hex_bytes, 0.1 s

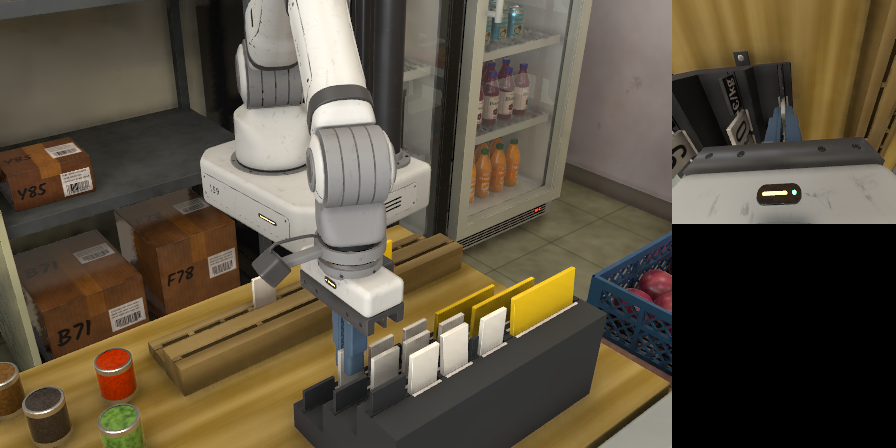R 12 486 581, 0 100 0, -60 0 80, 4. Base. Camera 558, 0 49 87, 100 1 0

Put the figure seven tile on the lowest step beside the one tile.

7FF801829800800800FFF800800800
